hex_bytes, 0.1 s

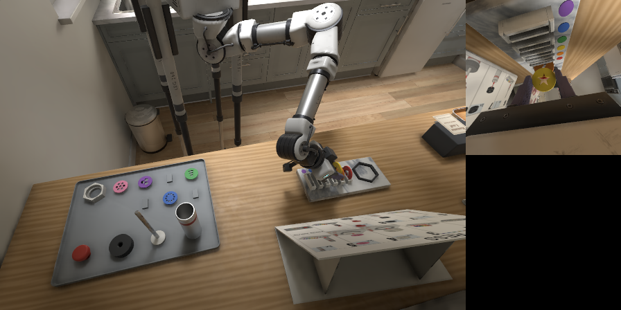R 311 571 394, 74 65 15, -19 0 98, 45. Base. Camera 1533, -1 78 62, 100 1 0

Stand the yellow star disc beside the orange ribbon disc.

8388018308098197F5AD5800800800
